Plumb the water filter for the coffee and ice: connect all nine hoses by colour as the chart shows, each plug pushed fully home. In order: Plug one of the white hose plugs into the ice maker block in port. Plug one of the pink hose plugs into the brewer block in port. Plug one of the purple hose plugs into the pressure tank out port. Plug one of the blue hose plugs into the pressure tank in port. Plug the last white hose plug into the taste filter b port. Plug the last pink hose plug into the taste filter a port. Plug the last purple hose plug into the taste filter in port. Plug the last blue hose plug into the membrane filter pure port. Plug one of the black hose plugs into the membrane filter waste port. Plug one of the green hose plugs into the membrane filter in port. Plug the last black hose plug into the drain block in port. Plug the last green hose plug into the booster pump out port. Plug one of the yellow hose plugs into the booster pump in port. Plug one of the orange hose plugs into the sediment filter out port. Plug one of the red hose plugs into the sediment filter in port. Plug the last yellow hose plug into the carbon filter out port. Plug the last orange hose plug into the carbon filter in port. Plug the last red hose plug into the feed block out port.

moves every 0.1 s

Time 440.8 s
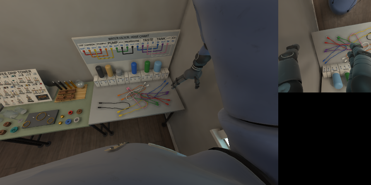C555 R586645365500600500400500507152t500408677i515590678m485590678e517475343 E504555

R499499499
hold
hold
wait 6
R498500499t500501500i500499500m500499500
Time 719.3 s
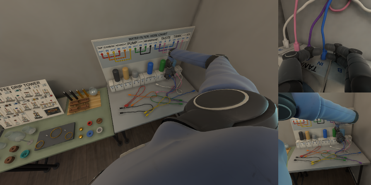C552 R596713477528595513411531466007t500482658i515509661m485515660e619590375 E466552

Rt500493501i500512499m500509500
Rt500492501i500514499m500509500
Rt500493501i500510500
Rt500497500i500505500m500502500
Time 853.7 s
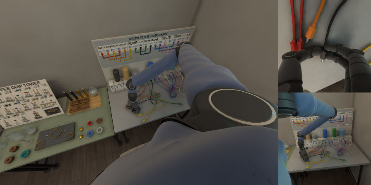C552 R482725365498600498590501456008t500482658i515511659m485514659e572582398 E466552

hold
hold
R501487500500503500500
R503472503501507500500
R506460508501516502500t500513493i500490495m500489495
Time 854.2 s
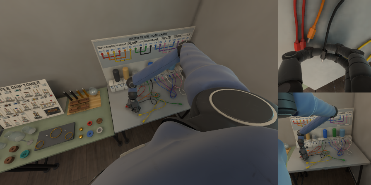C552 R483720366498600499587501452008t500482658i515511659m485514659e575579398 E466552

R509454513502525502500t500514492i500489494e531475497
R511453516503529502500m500488494e528474496
R510455518503531502500i500488494m500488494
R510459518503531501500
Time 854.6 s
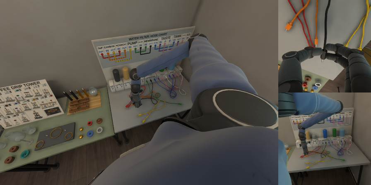C552 R487702372494600503564506424008t500483658i515511660m485514660e588569396 E466552

R511462519503531501500
R513469523504531502500
R517478527505531502500e522489492
R519487532504531501500e518489494
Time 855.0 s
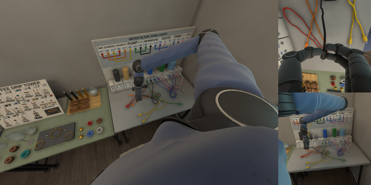C552 R493688383494599511521512403007t500483658i515511660m485514660e598562393 E466552

R521495536504531500500
R522500538504531498500
R521505537503531497500
R520511536502531497500
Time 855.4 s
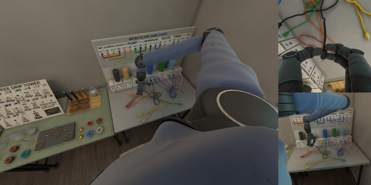C552 R502687400502598517474517405007t500483658i515511660m485514660e601561392 E466552

R520516535503531496500
R520519535503531496500e486508505
R518520534503531496500e485508506
R515522536503530496500e476505509
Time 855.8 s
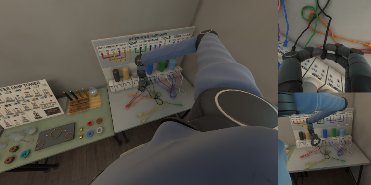C552 R512695416515598516433522429007t500482658i515511660m485514660e595564394 E466552

R510525539503528496500e467502512
R500525542503519496500e461508512
R492525541503510496500e458514511
R490519530502504497500
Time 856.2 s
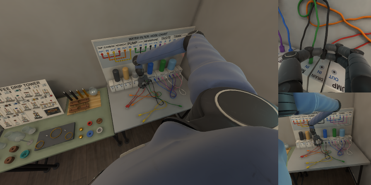C552 R514708436527596511414529459007t500482658i515511660m485514660e579567399 E466552

R492512520
R496504509
R499499501502499500500
hold
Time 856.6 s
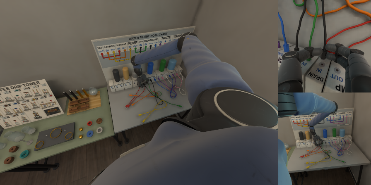C552 R512712442528595512414530460007t500482658i515511660m485514660e574569400 E466552

hold
hold
R499499499
R499499499
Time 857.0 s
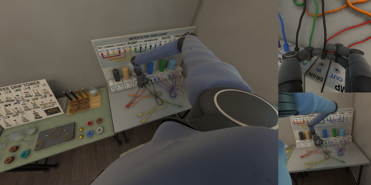C552 R512712442528595513414531460007t500483658i515511660m485514660e574569400 E466552

R499498499
hold
hold
hold
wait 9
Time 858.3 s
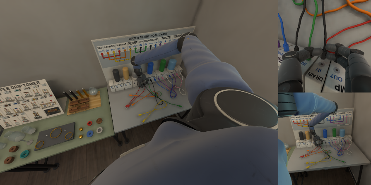C552 R512712442528595513414531460007t500483658i515511660m485514660e574570400 E466552

R499498500499501499500
R498498503
R497498504499501499500
R498498504
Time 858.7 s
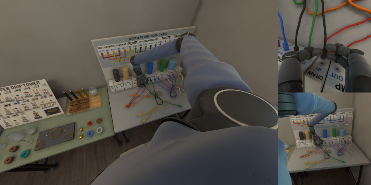C552 R511712444529595511414531460007t500483658i515511660m485514660e571570400 E466552

R498498504499500500500
R498498504
R498497504
R498497504
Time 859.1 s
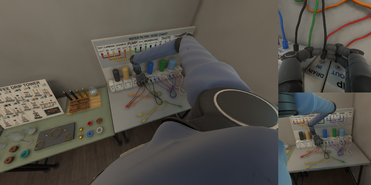C552 R511712446529595510414531460008t500482658i515511660m485514659e570570401 E466552

R497498505
R497498506500501500500
R497498506
R497497506500501500500
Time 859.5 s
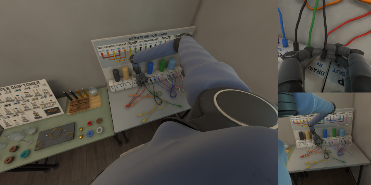C552 R510712448529595510413531461008t500482658i515511660m485514659e568571401 E466552

R496497507500501500500
R495498508500501500500
R495498509
R496498506500501500500
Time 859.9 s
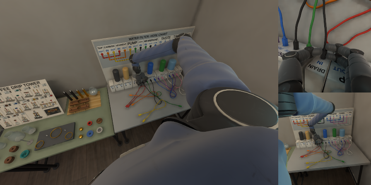C552 R509712450530595509413531462008t500482658i515511660m485514659e566571402 E466552

hold
hold
hold
hold
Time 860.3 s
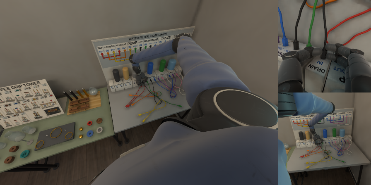C552 R509712450530595509413531462008t500482658i515511660m485514659e566571402 E466552

hold
hold
R498498501t500513493i500490494m500490495
R500498497t500505497i500499497m500497498
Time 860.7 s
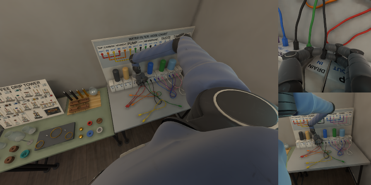C552 R510712450529595510413531462008t500482658i515511660m485514659e567571402 E466552

R500498497t500496500i500509499m500506500
Rt500493501i500512500m500509501
R499497497t500493501i500512501m500510501
Rt500494502i500506501m500506501
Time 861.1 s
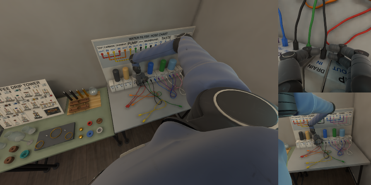C552 R510712449529595509413531462023t500476659i515522660m485522660e567571401 E466552

Rt500498500m500502500
R500496497
R498486491t500501499
R498476483500501500500e503481502
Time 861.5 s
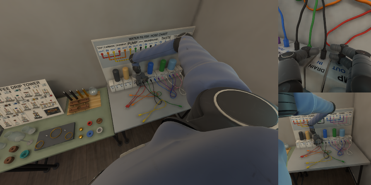C552 R510711448529595509413531462027t500474659i515524660m485524660e569570401 E466552

R506473469500505500500e513475500
R515476456499510501500e526483496
R529485455499517502500e541499490
R541493461499524503500
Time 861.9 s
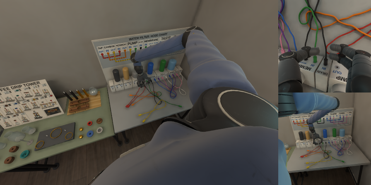C552 R516700431528596505407529476026t500475658i515524660m485524660e582562399 E466552

R548498466499528504500
R551499468500530505500
R551499468500531505500
R551499468501531504500
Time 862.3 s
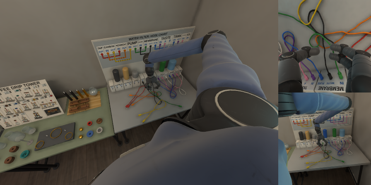C552 R535700418522597496404523513026t500475658i515524660m485524660e608563388 E466552

R552499467501531503500e559495465
R550499468502530504500e558492461
R551499468502530504500e557491457
R551500468502529503500
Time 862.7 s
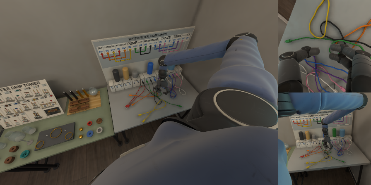C552 R560700403512599490423516561026t500475658i515524660m485524660e634560371 E466552

R552500468503530502500
R550499468504530502500
R551499467504530502500
R550499467504529502500
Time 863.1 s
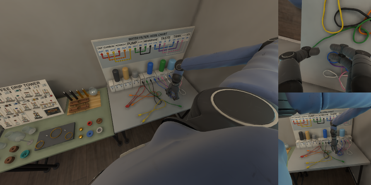C552 R582701389505600492458509590026t500475658i515524660m485524660e655555348 E466552

R549501468504530501500
R543507472504529500500e528489454
R530524480504526500500
R514537490504522500500
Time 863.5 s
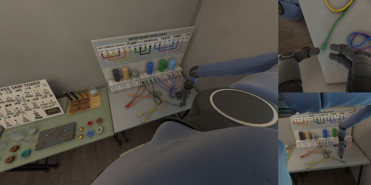C552 R599704379502600496497504600026t500475658i515524660m485524660e666550331 E466552

R506536497503514499500
R500526499502506499500
R499513500501503500500
R499502498
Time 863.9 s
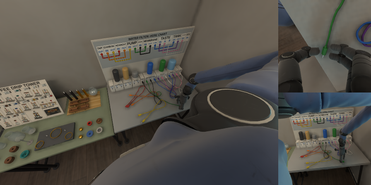C552 R602719377502600499516501599026t500475658i515524660m485524660e663552336 E466552

hold
hold
hold
hold
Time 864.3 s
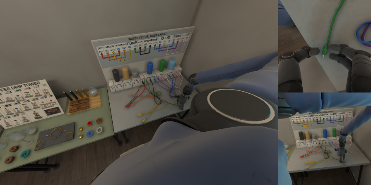C552 R601718378502600499516500599026t500475658i515524660m485524660e663552337 E466552

hold
R499498500
hold
hold
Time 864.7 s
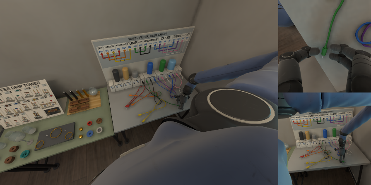C552 R601718378502600499516501599026t500475658i515524660m485524660e663552336 E466552

hold
R500500499500499500500
R501502499500498499500
R502503499500498499500
R502503500501498500500
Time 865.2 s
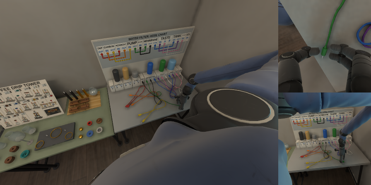C552 R602719378503600499514501599026t500475658i515524660m485524660e662553338 E466552

R502504500501498500500
R501504499
R500504499
R499504498
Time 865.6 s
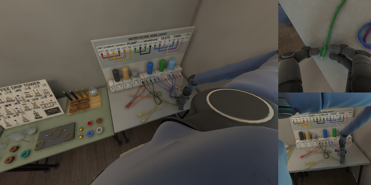C552 R602722378503600500512500599026t500475658i515524660m485524660e661553339 E466552

R499504498
R500504498
R500503499
R500504499
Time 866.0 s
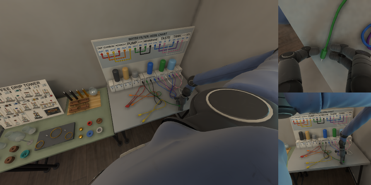C552 R602725378503600500512500599026t500475658i515524660m485524660e660554340 E466552

R500504499
R500498499
hold
hold
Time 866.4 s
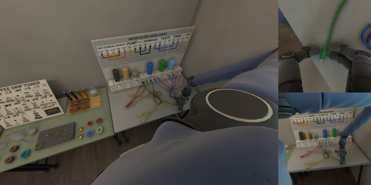C552 R602725378503600500512500599026t500475658i515524660m485524660e660554341 E466552

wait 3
Rt500502500i500498500m500498500
Rt500504500i500495500m500495500
Rt500504500
Rt500504500i500495500m500495500
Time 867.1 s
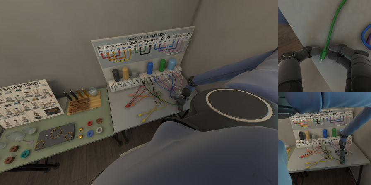C552 R602725378503600500512500599018t500479658i515519660m485519660e660554341 E466552

Rt500503500i500495500m500495500
Rt500503500i500495500m500495500
Rt500503500i500495500m500495500
Rt500499500i500495500m500495500
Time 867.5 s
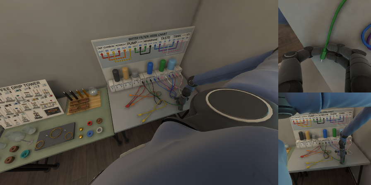C552 R602725378503600500512500599011t500481659i515515660m485515660e660554341 E466552

R500499498t500498500i500495500m500501500
R500500498i500495500
R500501498i500495500m500502500
Ri500495500
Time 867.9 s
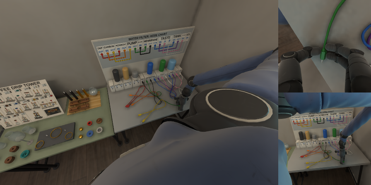C552 R602725378503600500512500599012t500479659i515511660m485516660e660554341 E466552

Ri500495500
Ri500495500
R500501498i500495500
Rt500503499i500499499m500499499
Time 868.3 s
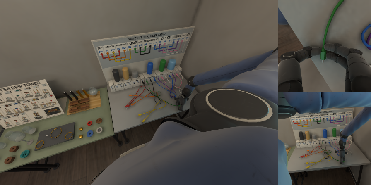C552 R602725379502600500512500599011t500478659i515508660m485516660e660554341 E466552

Rt500509497i500495497m500494497
Rt500514494i500491495m500490495
R500501499t500515492i500489494m500488494
Rt500515492i500488494
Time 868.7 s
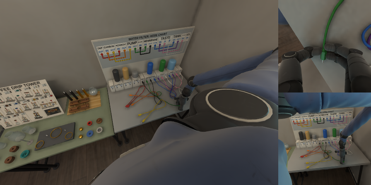C552 R602725379503600500512500599007t500481658i515508659m485514659e660554341 E466552

hold
hold
R497486499499497500500
R493471501499493500500
